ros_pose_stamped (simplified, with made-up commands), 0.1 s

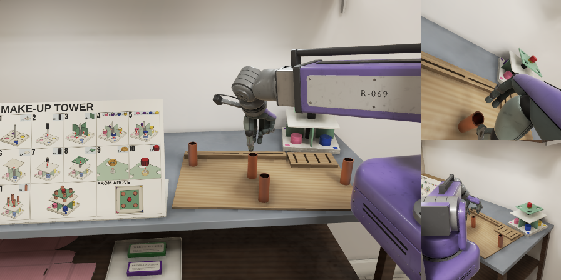R 550 267 120, 0 0 -100, 85 -53 0, 40, tips 14 20 122, 23 75 123, 6 75 123, -8 31 78, -19 32 71. Base. Camera -376 524 538, 91 -13 -39, -14 -99 -1
pose: {position: {x: 0.5495, y: 0.2671, z: 0.1198}, orientation: {x: 0.875, y: 0.484, z: 0.001, w: 0.002}}
gripper: {position: 0.0401}
thumb: {thumb_x: 0.0144, thumb_y: 0.0199, thumb_z: 0.1216}
index: {index_x: 0.0235, index_y: 0.0746, index_z: 0.1226}
middle: {middle_x: 0.0063, middle_y: 0.0754, middle_z: 0.1228}
ring: {ring_x: -0.0084, ring_y: 0.0312, ring_z: 0.0782}
little: {little_x: -0.0185, little_y: 0.0325, little_z: 0.0705}
base: {forward: 0.0000, left: 0.0000, turn_left: 0.000}

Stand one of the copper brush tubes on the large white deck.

pose: {position: {x: 0.5489, y: 0.2683, z: 0.1090}, orientation: {x: 0.874, y: 0.485, z: -0.001, w: 0.000}}
gripper: {position: 0.0403}
thumb: {thumb_x: 0.0146, thumb_y: 0.0197, thumb_z: 0.1216}
index: {index_x: 0.0243, index_y: 0.0742, index_z: 0.1226}
middle: {middle_x: 0.0062, middle_y: 0.0755, middle_z: 0.1227}
ring: {ring_x: -0.0084, ring_y: 0.0303, ring_z: 0.0772}
little: {little_x: -0.0183, little_y: 0.0327, little_z: 0.0710}
